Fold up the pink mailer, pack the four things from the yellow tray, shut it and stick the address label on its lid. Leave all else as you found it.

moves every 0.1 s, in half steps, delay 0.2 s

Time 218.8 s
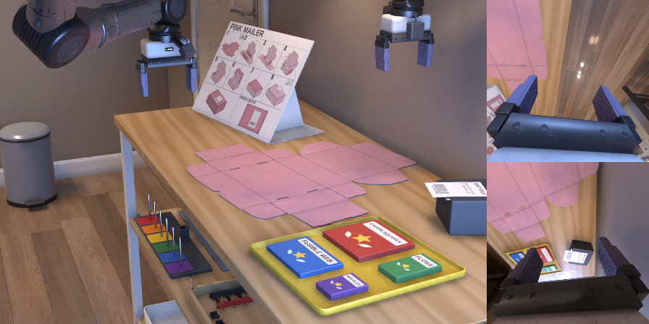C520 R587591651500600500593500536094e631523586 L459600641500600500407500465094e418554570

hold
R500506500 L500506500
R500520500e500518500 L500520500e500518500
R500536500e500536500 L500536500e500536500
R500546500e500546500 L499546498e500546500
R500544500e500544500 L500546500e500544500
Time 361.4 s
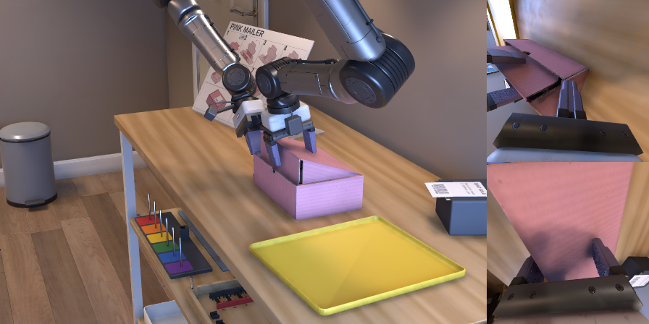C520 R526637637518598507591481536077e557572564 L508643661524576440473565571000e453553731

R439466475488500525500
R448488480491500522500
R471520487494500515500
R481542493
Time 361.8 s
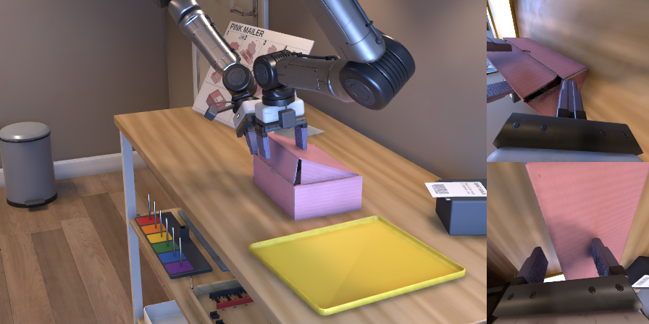C520 R518632633505600501593495536077e555574562 L508643661523576439473565571000e453553731

R489548496
R494540498
R496526499
R498514499
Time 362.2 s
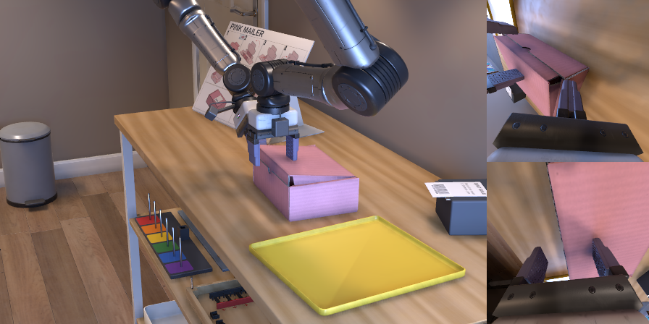C520 R515640632500600500593500536076e552576561 L508643661523576439473565571000e453553731

hold
hold
hold
R503462497501500498460
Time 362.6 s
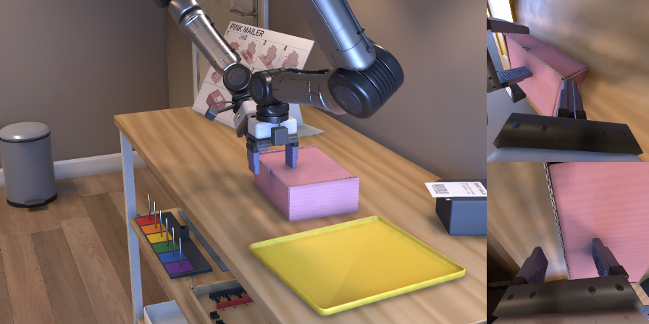C520 R515642632501600500593500536076e551576561 L508643661523576439472565571000e453553731

R514426490502502490460 L497502501
R543432476504506472460e537478486 L497482514507512498500
R568460462509512454460e536478477 L500462528513528494500
R582482454510514446467 L513458528521544489500
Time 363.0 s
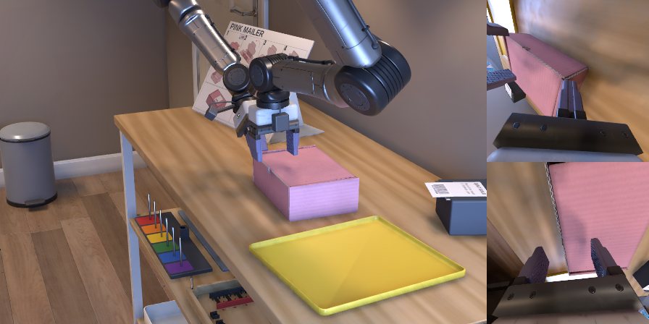C520 R518631629510599502593490534063e556574560 L508641662521577440475564573000e453552732

R587492452509514443500 L520468516527558487500
R586494449509514443500 L526480504528564487500
R585494451511514444500 L535486498528564487500
R586494449511512444500 L537492493528564487500
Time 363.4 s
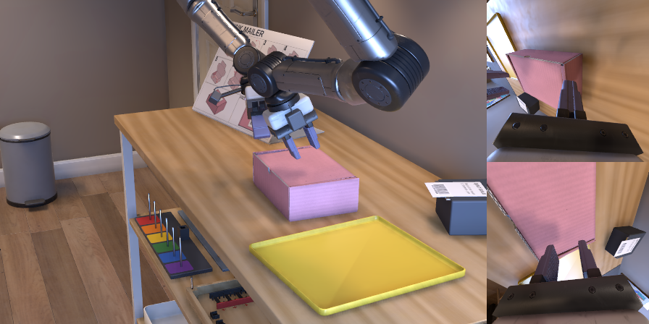C520 R536628619549587506584451523030e561571553 L512634666507586449512550586000e459548735

R584494448509512443500e515488478 L537496493531564486500
R583492450509514443500e513490483 L538498491531564486500
R582494452511514444500e497502473 L540496491528564487500
R579506455511514444500e474520460 L540496491528564487500
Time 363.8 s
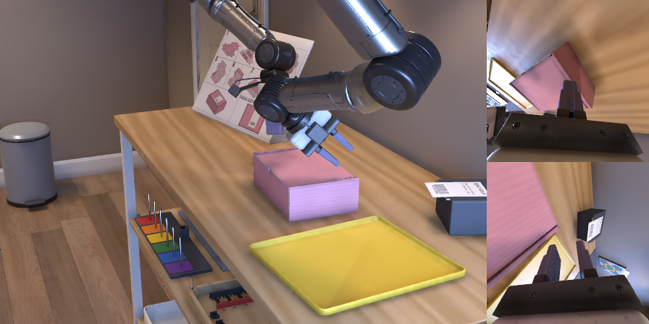C520 R554627609580559505558420511030e564568547 L520633665496595469557528578000e473550733

R574522462510512446500e455534461 L540496491529564485500
R568544474507510460500e452536480 L539496493529564485500
R563560487503506475500 L537496493528558487500e567498476
R570558497502502490500 L526498495518536492500
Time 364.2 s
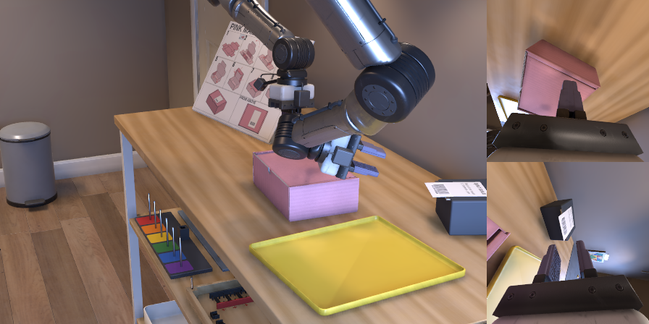C520 R571631600597525500526403501030e557574540 L528632663497600492589506545000e487552728

R575542499
R552522498
hold
hold
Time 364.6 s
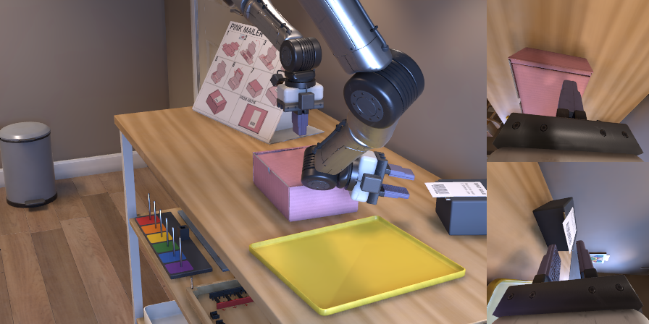C520 R585640600598521499521402500030e556575543 L532632662500600500595500531000e493551726

R497502501500500500500
hold
hold
R530506499
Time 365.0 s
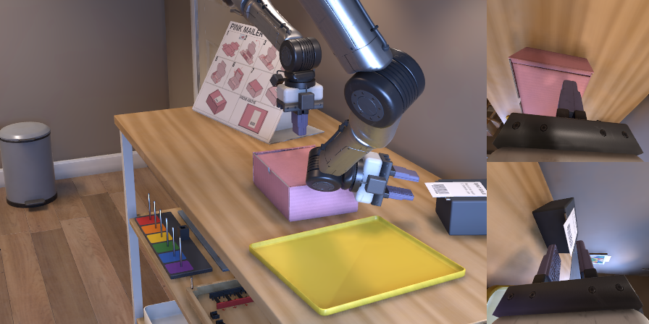C520 R585640600598521499521402500030e556575543 L531632662500600500595500531000e493551726

R558512499
R558508499
R534504500
R515502499
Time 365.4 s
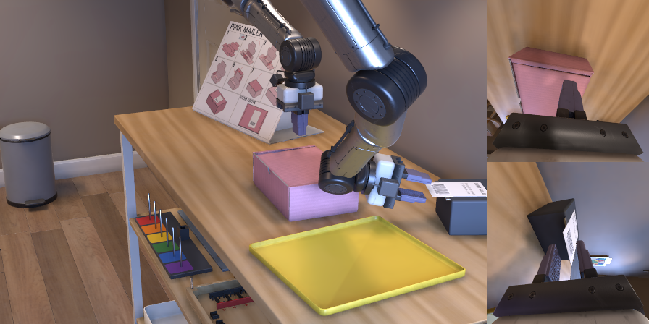C520 R594642600598520499520402500030e557574544 L532632662500600500595500531000e493551726

R506500500
hold
R500500500500500500470
R500500500
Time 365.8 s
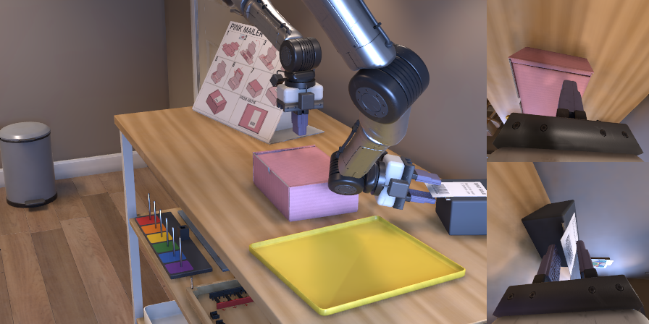C520 R596642600598521499521402500030e558573544 L531632662500600500595500531000e493551726

hold
hold
hold
hold
hold
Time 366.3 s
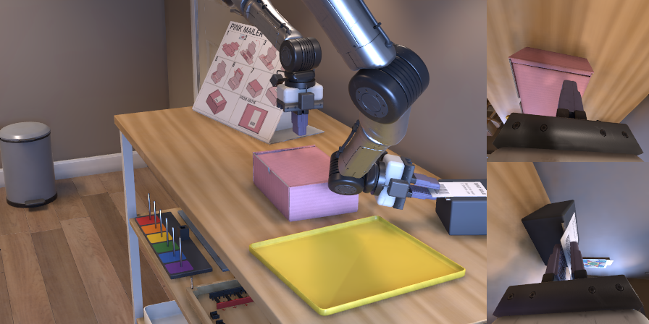C520 R596642600598520499520402500003e558573544 L531632662500600500595500531000e493551726

L499500502
hold
hold
hold
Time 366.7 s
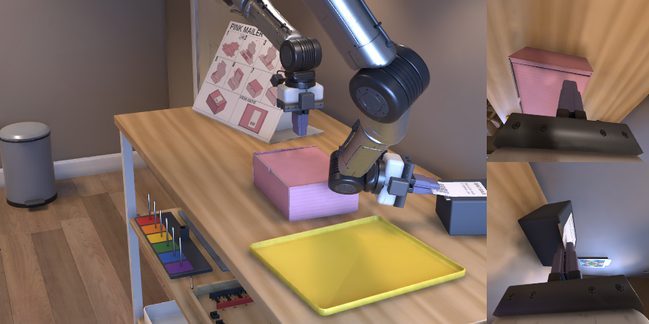C520 R596641600598518499518402500000e558573544 L531632662500600500595500531000e493551726

R494496500
R485478501e518486486
R471448502
R463428501
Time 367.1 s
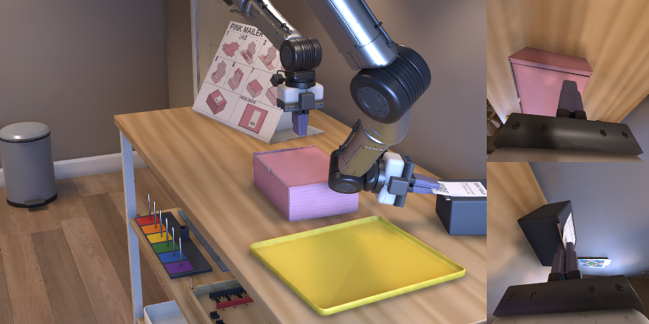C520 R595639600598520499520402500000e559572543 L531632663500600500595500531000e493551726

R451430511
R431448523
R418472535500496500500e469526509
R413490542500492500500e442544506
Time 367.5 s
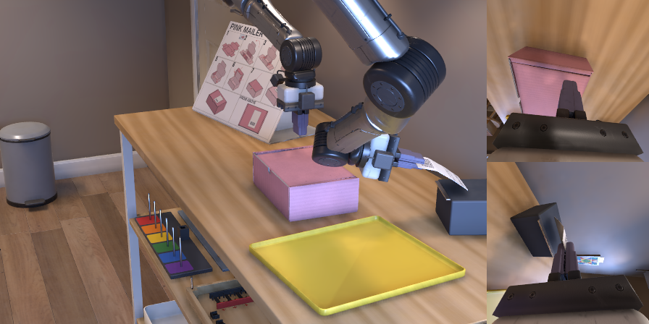C520 R584625602598521499521402500000e562570539 L532632662500600500595500531000e493551726

R411500543500490500500e424552503
R410504545501486498500e418550501
R412504546501484498500e414546502
R413504544500484500500e416540502
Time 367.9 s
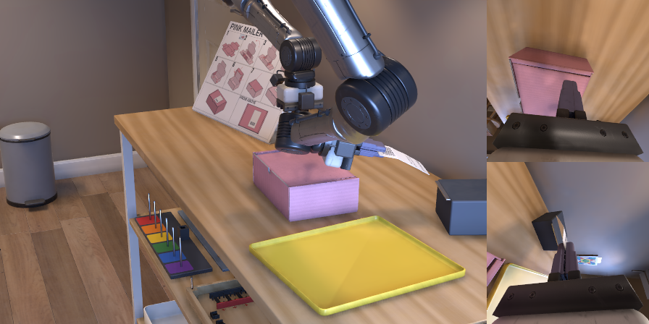C520 R565624611598521506521402501000e548580540 L531632663500600500595500531000e493551726

R413504544500484500500e427532513
R413504544501484498500e432526517
R412504546501484498500e438520522
R410504545500484500500
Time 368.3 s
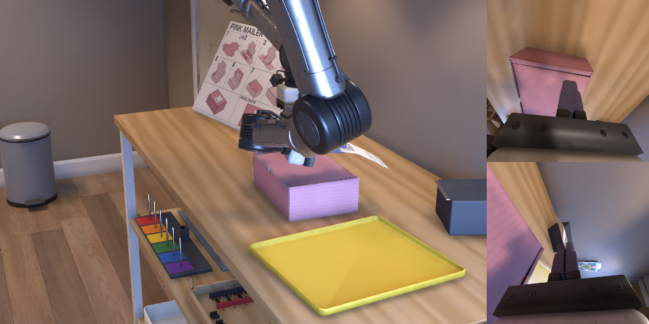C520 R546625621596521518520402504000e531587542 L531632663500600500595500531000e493551726

R412502546500484500500
R420502542500484500500
R450502526
hold
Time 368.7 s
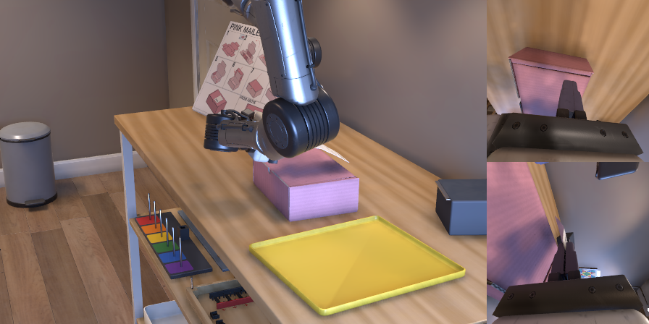C520 R526626631593521530520402506000e520590549 L531632663500600500595500531000e493551726

hold
hold
R498520499 L511502472
R496540499 L524502443
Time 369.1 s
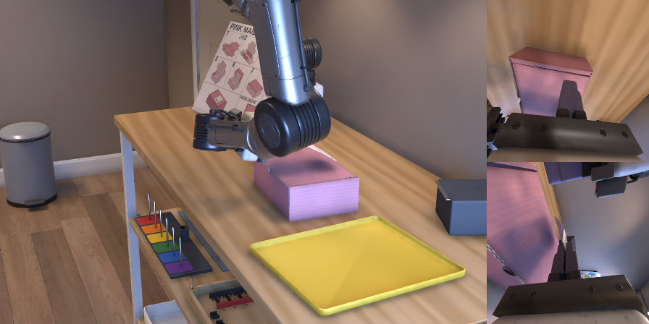C520 R526626632593521530520402506000e519590550 L531632662500600500595500531000e493551726

R495542496 L530502426
R493534497 L529502430
R492530499e493500512 L528504432
R493528497 L529508436
